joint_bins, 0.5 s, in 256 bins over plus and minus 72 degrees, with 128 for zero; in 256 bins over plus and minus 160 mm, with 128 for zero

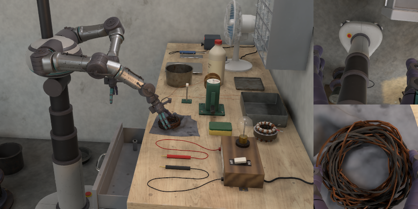R joints 96 5 18 44 -48 -22 126, 550 -178 182, 57 -5 -82, -9 -100 0, 83, tips 0 -50 95, 8 48 96, -8 50 95. L joints 107 1 61 101 104 59 1, 274 -28 214, 0 0 -100, 0 -100 0, 83, tips 0 50 96, 8 -49 97, -8 -49 97. Torso joints 400. Camera 643 -1623 968, -9 89 -44, 99 10 0

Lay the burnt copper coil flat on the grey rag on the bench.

126 128 128 126 128 128 127 224 128 121 129 128 135 127 128 134 127 128 128 128 128 128 128 128 255 128 128 128 128 128 128 128 128 128 128
